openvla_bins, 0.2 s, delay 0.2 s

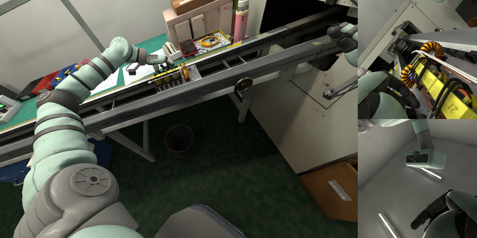R 260 -142 191, -76 -64 11, -46 41 -79, 9, tips 13 24 104, 13 55 105, 6 36 62. L -45 -212 556, 49 45 75, -86 37 34, 2, tips 15 -27 91, 15 -52 92, 3 -31 53. Camera 1101, -27 -55 -79

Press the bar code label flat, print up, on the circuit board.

128 128 128 128 128 128 29 128 128 128 128 128 128 128 128 128 130 129 130 128 128 128 8 128 128 128 128 128 128 128 128 128
